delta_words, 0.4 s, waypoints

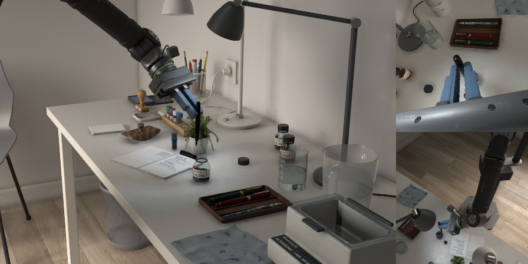R -7 415 1429, 59 65 -47, -67 7 -74, 10. Camera 596, 0 31 95, 100 0 0

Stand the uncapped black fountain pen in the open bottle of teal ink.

R right 10 down 15 tipnear 7 tipright 2 close 10
